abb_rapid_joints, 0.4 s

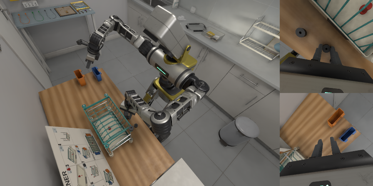R joints 139 71 -123 118 -95 90 -102, 426 -365 252, 35 -24 -91, -58 -82 0, 26. L joints 93 8 -115 108 -104 74 -47, 361 6 15, 18 10 -98, 49 -87 0, 27. Torso joints 376. Base. Camera 590 359 852, -41 -45 -79, -80 60 7
T_ROB_R: MoveAbsJ [138.5,70.7,-122.8,117.8,-95.2,90.0,-102.4], vmax, fine, tool0;
T_ROB_R: g_MoveTo 26.3;
T_ROB_L: MoveAbsJ [93.2,8.3,-114.6,107.8,-104.3,74.0,-47.5], vmax, fine, tool0;
T_ROB_L: g_MoveTo 26.7;
Set_torso [375.8];
Set_base [0.0,0.0,0.0];

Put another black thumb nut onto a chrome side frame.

T_ROB_L: MoveAbsJ [93.6,8.4,-114.3,108.1,-103.9,74.2,-47.5], vmax, fine, tool0;
T_ROB_L: g_MoveTo 0.0;
